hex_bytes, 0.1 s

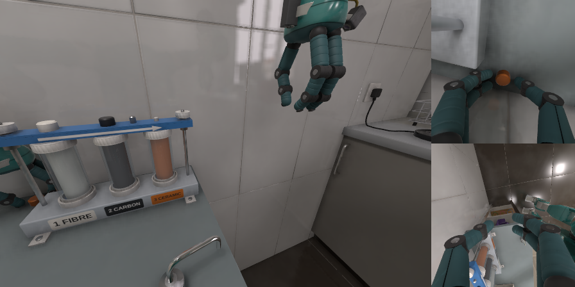R 139 34 275, 1 100 0, 24 0 -97, 31, tips 0 -25 146, 12 23 147, -12 23 146. L -428 257 285, -4 98 19, -84 6 -53, 37, tips 0 28 146, 12 -26 147, -12 -26 147. Base. Camera 1077, 0 39 92, 100 0 0

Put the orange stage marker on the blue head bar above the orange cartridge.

800800800800800800C03800800800800800800800800800800800800800800800DDC8008227FA8007D27FA8007D27FA800800800
